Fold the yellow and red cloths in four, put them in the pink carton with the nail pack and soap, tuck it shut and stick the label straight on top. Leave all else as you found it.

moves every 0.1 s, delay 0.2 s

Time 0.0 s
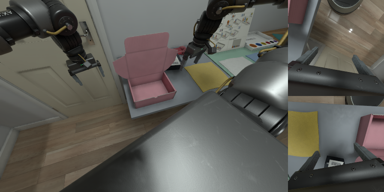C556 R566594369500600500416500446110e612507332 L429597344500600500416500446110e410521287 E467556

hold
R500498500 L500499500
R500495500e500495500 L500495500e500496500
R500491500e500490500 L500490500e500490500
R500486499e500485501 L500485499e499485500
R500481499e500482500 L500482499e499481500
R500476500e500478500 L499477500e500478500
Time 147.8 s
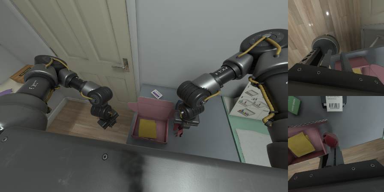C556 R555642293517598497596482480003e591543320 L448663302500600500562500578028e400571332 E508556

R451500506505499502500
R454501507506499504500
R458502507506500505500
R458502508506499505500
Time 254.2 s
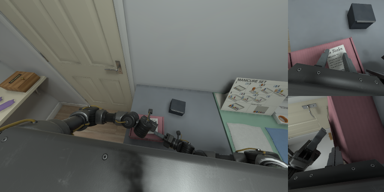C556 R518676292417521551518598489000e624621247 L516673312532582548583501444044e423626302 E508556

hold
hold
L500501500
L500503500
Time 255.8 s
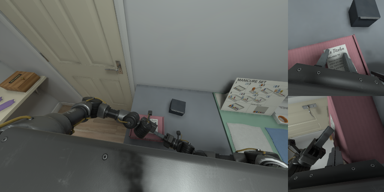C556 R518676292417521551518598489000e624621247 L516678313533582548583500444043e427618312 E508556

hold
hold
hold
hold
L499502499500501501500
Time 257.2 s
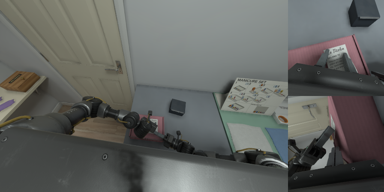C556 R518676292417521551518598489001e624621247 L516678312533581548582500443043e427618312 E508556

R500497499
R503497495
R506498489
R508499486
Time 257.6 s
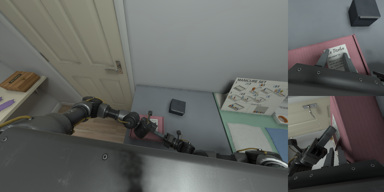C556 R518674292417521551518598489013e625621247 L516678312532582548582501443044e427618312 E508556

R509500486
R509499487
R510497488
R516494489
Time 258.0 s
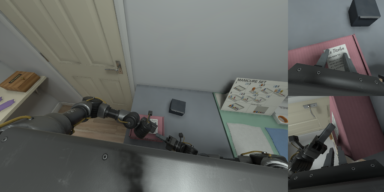C556 R521674287417521551518598489013e627619244 L516678312532582548582501443044e427618312 E508556

R522491489
R526489489
R526489490
R517492494
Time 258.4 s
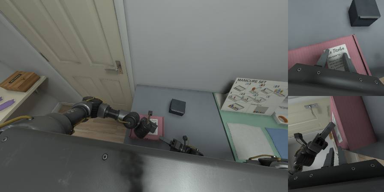C556 R526672283417521551518598489013e632615240 L516678312532582548582501443044e428618312 E508556

hold
hold
hold
R500500500
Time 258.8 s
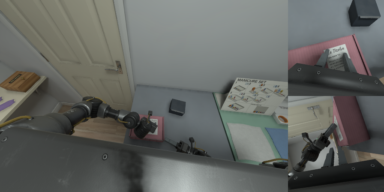C556 R534669280417521551518598489013e637610237 L516678313532582548582501443044e427618312 E508556

R502498499500500500540 L500502499
R510489497500500500540 L499499493499499500500
R518478495500500500540 L498496486498499500500
R523472493500500500537 L499500487
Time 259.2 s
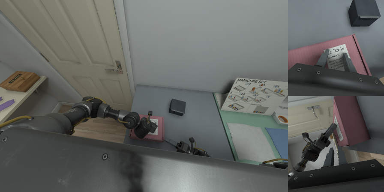C556 R535668279417521551518598489015e638610237 L516678312532582548582501443044e427618312 E508556

R524471492e521469493 L500506494
R524471493 L500506500
R523473495
R514483497
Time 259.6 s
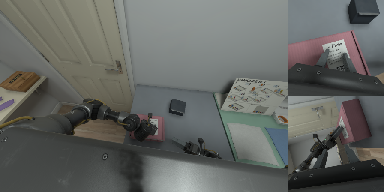C556 R543658277417521551518598489054e646599234 L516678308532582547583500444044e428620311 E508556

R505493499 L499503500
L499498496
L498493490
L498493481
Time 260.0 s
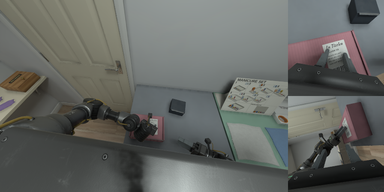C556 R549651275417521551518598489060e650590231 L515678308532582547583500444044e428619311 E508556

L497497475
L498501477
L499504484
L500508492
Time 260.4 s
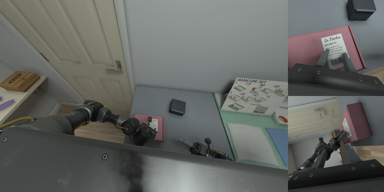C556 R549651276417521551518598489060e651590231 L514677300532582547583500444044e428621309 E508556

L500510497
hold
L499504500
hold
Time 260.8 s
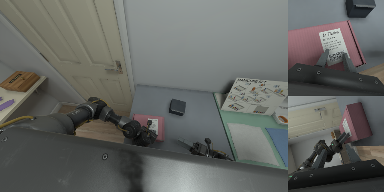C556 R549651275417521551518598489060e651590231 L514679297532582547583500444044e433619311 E508556

hold
hold
L499485500
L497468503499500499516e471523468
L488462512e461522464
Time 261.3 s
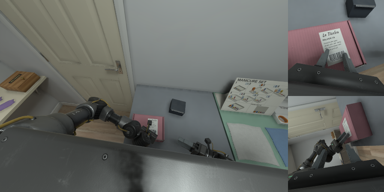C556 R549651275417521551518598489060e650590231 L514679297532582548583500444044e433619311 E508556

L479470521e460514470
L473479530e458509470
L471484535e460511462
L471486536e467515448
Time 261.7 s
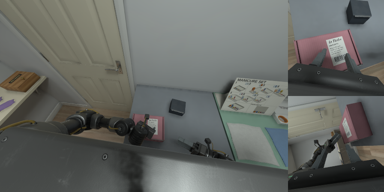C556 R549651276417521551518598489060e651590231 L509666303532582546583499444060e419628298 E508556

L472487534e485523430
L476489527e502522434
L483492518e509514456
L490494514e509507476
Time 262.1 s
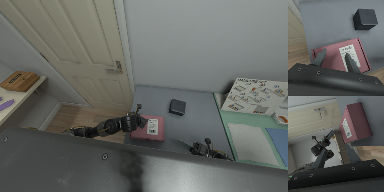C556 R549651275417521551518598489060e651591231 L498661315532583546583499444060e408636274 E508556

L492496513e511505481
L491497512e514505479
L491496510e518505478
L492497508e521505477
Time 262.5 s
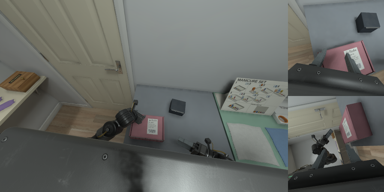C556 R549651275417521551518598489060e650590231 L494659320533582546583499444060e413641257 E508556

L497493511502500500500e539506471
L497491515e571504458
L491499508500499501500e587497454
L490506499498499501500e558494469
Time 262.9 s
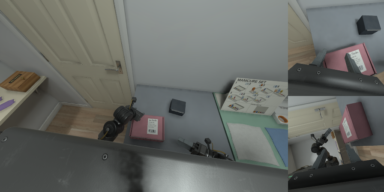C556 R549651275417521551518598489060e651591231 L492657325533581548582500443060e425644246 E508556

L493505496e521497488
Le501500499
hold
R499500501
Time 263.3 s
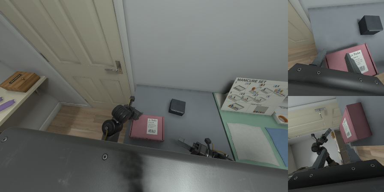C556 R549651276417521551517598489060e650590232 L489658325532582547583500444060e449642233 E508556

L501500500
hold
hold
hold
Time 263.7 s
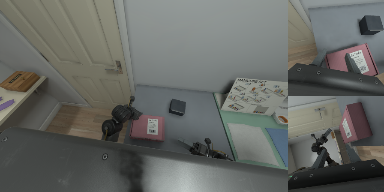C556 R549651275417521551518598489060e651591231 L489658325532582547583499444060e450642233 E508556

hold
L500500500
hold
hold
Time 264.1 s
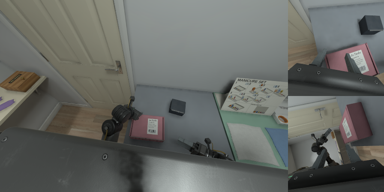C556 R549651275417521551518598489060e651591231 L489658325532582547583499444060e450642233 E508556

hold
hold
hold
hold
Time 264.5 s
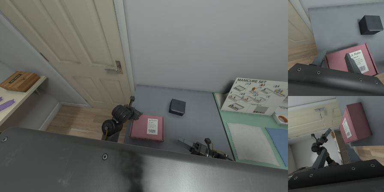C556 R549651275417521551518598489060e650591231 L489658325532582547583499444060e450642233 E508556

hold
hold
hold
hold
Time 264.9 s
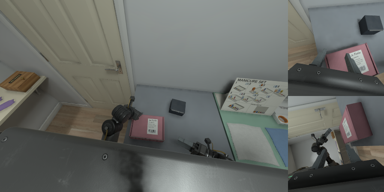C556 R549651275417521551518598489060e651591231 L489658325532582547583499444060e450642233 E508556

done
